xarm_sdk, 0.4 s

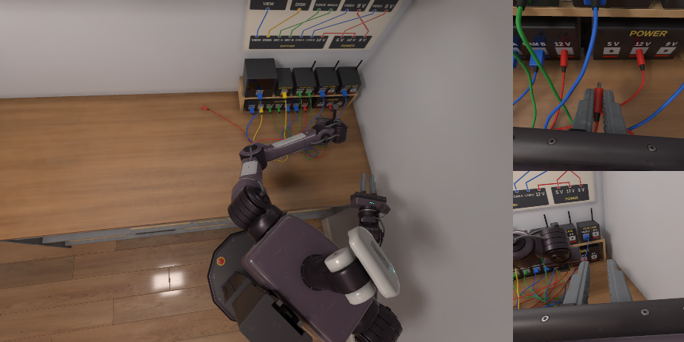R 489 0 259, 83 55 -9, 56 -83 0, 20. L 684 292 81, 51 49 -71, 69 -72 -1, 11. Base. Camera -86 180 1149, 32 13 -94, 68 -73 12
right.set_servo_cartesian([489.3, -0.2, 259.5, 177.2, -85.1, 36.6])
right.set_gripper_position(156)
left.set_servo_cartesian([683.6, 291.8, 81.0, -179.5, -45.1, 43.4])
left.set_gripper_position(82)
base.move(0.0, 0.0, 0.0)

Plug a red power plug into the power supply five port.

right.set_servo_cartesian([489.3, -0.3, 259.5, 176.6, -85.1, 37.2])
left.set_servo_cartesian([737.4, 310.2, 45.9, -179.9, -45.1, 49.8])
left.set_gripper_position(0)
base.move(-0.1, 0.1, 0.0)
